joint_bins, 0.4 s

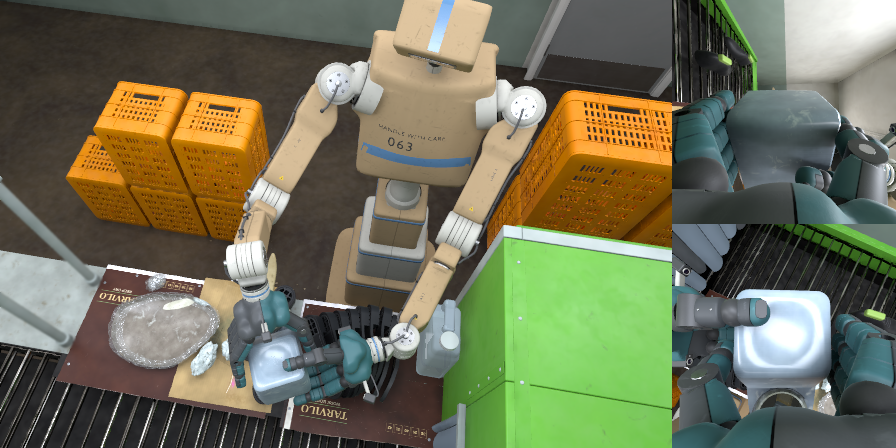R joints 49 30 84 41 -100 81, 709 -275 375, 46 23 -86, 44 -90 -1, 142, tips 0 -85 180, 43 82 184, 14 82 184, -14 82 184, -43 82 184. L joints 51 -10 44 -93 43 -89, 734 -217 341, 44 -90 -1, -2 -2 100, 136, tips 0 82 181, 43 -80 184, 14 -80 184, -14 -80 184, -43 -80 184. Torso joints 687. Camera 980 -105 1480, -50 -7 -86, -16 99 2

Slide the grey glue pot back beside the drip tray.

128 128 128 128 128 128 204 128 137 128 128 119 128 128 119 128 128 119 128 128 119 128 128 128 128 128 128 128 198 128 128 128 128 128 128 128 128 128 128 128 128 128 128 128 128
